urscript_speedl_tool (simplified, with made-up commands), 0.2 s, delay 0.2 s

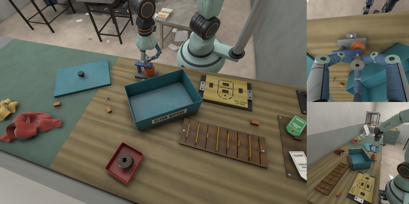R -55 500 572, 0 100 2, 62 1 -78, 25, tips 0 -21 132, 17 10 132, -18 10 131. Base. Camera 619, -5 84 54, 100 6 0

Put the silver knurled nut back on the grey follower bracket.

speedl(in_tool([-0.002, 0.001, 0.024, 0.00, 0.00, 0.00]), a=5)
rq_move(237)
set_thumb([0.000, 0.000, 0.000])
set_index([0.000, 0.000, 0.000])
set_middle([0.000, 0.000, 0.000])
set_base([0.000, 0.000, 0.00])
